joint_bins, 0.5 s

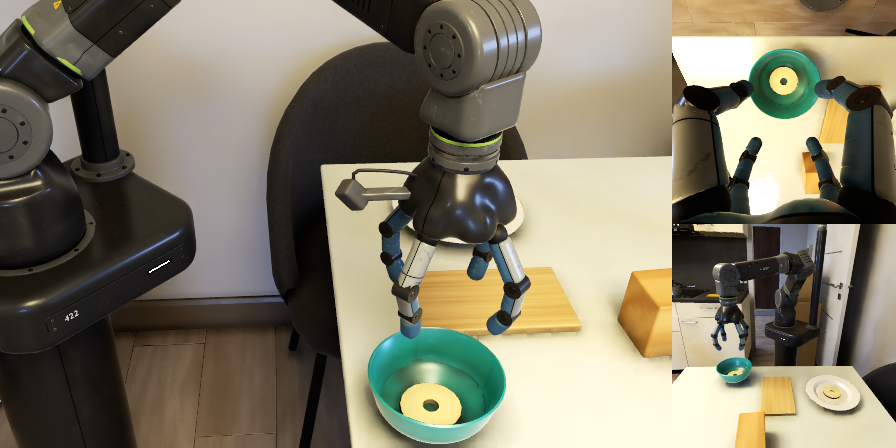R joints -64 50 -74 85 -132 -81 78, 527 165 170, 0 0 -100, 0 100 0, 95, tips 0 -55 147, 55 0 147, 0 55 147, -55 0 147. Camera 797 -318 615, -54 63 -56, 76 65 1

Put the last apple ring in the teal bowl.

done
